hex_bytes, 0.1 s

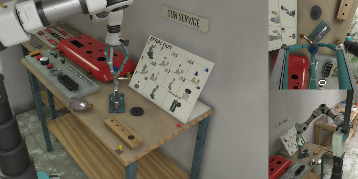R -91 653 1184, 0 100 0, -96 0 -29, 36, tips 0 -24 198, 22 12 199, -21 12 198. Base. Camera 814, 0 54 84, 100 0 0

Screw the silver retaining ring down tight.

800800800807802ADAE12800800800800800800800800800800800800
